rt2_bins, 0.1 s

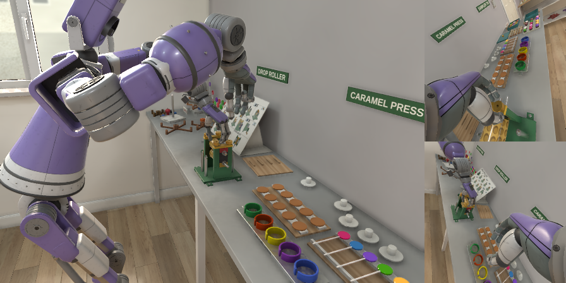R 420 -349 393, 0 0 -100, 77 64 0, 35, tips 15 22 124, 23 71 125, 6 72 125, -10 40 66. L 505 3 186, -1 1 -100, -65 76 1, 33, tips 15 -23 124, 24 -71 126, 7 -71 125, -10 -40 66. Base. Camera 94 -1038 592, 33 88 -35, 94 -35 1

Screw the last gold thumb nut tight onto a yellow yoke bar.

0 128 128 128 128 128 128 164 128 128 128 128 128 128 128 128 128 128 128 128 129 128 129 129 127 159 167 128 128 128 128 128 128 128 128 128 128 128 128 128 128 128
